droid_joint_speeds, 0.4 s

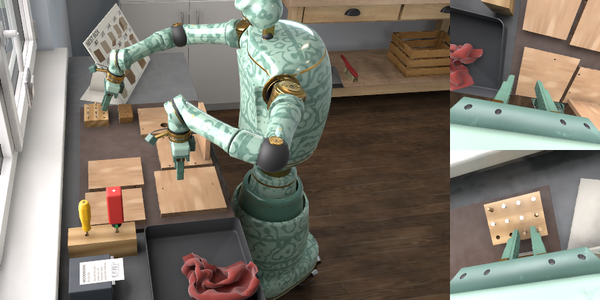R joints 81 39 -77 80 87 -86 66, 644 -250 65, 35 1 -94, 2 -100 0, 22. L joints 110 72 -93 118 135 -116 86, 425 340 193, 0 0 -100, 0 -100 0, 44. Torso joints 276. Base. Camera 586 1600 1215, -18 -78 -59, -98 19 6

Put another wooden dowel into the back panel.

[0.00, 0.00, 0.00, -0.01, 0.00, 0.01, -0.01, 1.00, 0.00, 0.00, 0.00, 0.00, 0.00, 0.00, 0.00, 0.60, 0.000, 0.000, 0.000, 0.000]
